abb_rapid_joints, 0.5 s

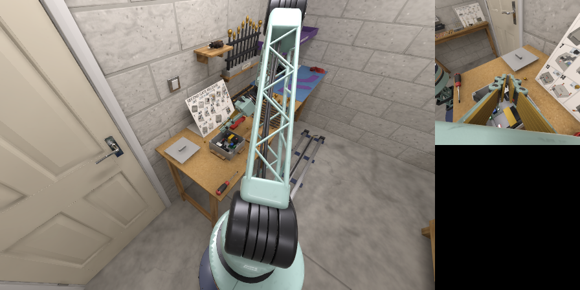R joints 63 57 96 39 74 40, 500 -479 973, 29 76 -58, 81 -52 -27, 7. Torso joints 223. Base. Head -51 47. Camera 30 149 1652, 43 -53 -73, -77 -64 0
MoveAbsJ [63.2,57.0,95.8,38.7,74.5,39.9], vmax, fine, tool0;
g_MoveTo 7.5;
Set_torso [223.2];
Set_base [0.0,0.0,0.0];
Set_head [-50.6,47.0];

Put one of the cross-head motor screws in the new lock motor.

MoveAbsJ [62.5,68.5,87.3,32.1,92.8,19.8], vmax, fine, tool0;
g_MoveTo 0.0;
Set_base [-0.1,-0.1,0.0];
